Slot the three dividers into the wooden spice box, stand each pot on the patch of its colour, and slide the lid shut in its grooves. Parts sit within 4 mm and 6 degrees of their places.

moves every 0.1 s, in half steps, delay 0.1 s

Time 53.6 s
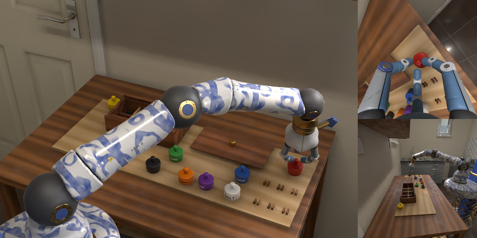C537 R576742532506594534486535407022t500481647i516510647m484510647e496668488

R500502500
R498510501498502501500
R493520504t500503500i497498500m503498500
R495522503498500501500t500505500i496497500m504497500
R498518499t500505500i495497500m505497500
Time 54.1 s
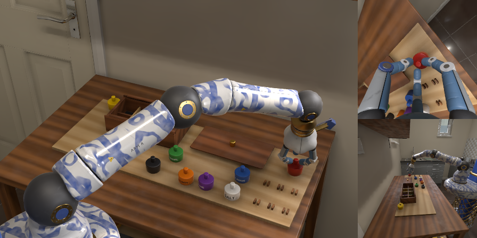C537 R576745533506594533485534407019t500482647i515509647m485509647e496668489

R500510500t500505500i495497500m505497500
Rt500505500i495497500m505497500
Rt500500499i500500499m505497500
R500502500t500504498i495497497m505497497
R500500500t500509495i488493493m511494493
R500486500500498500500t500514493i482490489m515492489
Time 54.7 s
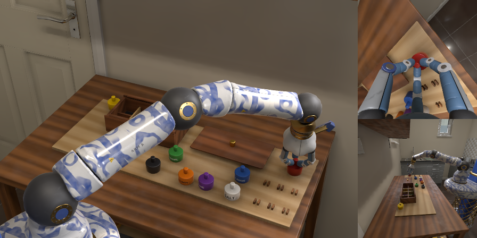C537 R576747533505594533485533407011t500486647i513507647m490505647e496670489

R498468501500494500500t500510495i487493493m511494493
R491452503500482500500
R486448506500470500500
R478452510500464500500
R473460513499462502500
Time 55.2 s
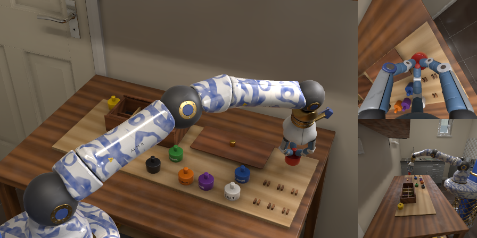C537 R573737534501594533500533406009t500487646i512507647m490505646e496667487

R466468515499462502500
R462474516501462502500i487492492m512494493
R459478519501462502500i488492493m511495494
R458486521499462502500
R456490520500462500500
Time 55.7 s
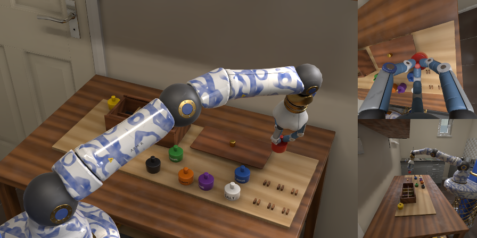C537 R563729538488594531533533412009t500487646i512506647m490506646e496666488

R455492518500464500500
R454492520499464502500
R456496522499462502500
R456498520499462502500
R454496520499462502500
